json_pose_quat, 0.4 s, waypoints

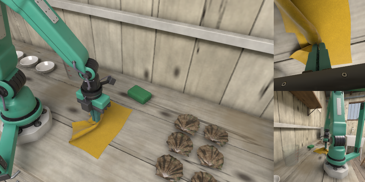R 253 -93 61, -1 0 -100, 67 -75 -1, 3. Camera 230 -590 607, 26 71 -65, 95 -32 3
{"arm": {"position": [0.253, -0.093, 0.061], "rotation": [0.004, -0.934, -0.357, 0.004], "gripper": 0.003}}

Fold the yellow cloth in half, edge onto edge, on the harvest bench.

{"arm": {"position": [0.267, -0.108, 0.025], "rotation": [0.001, -0.920, -0.393, -0.002], "gripper": 0.026}}
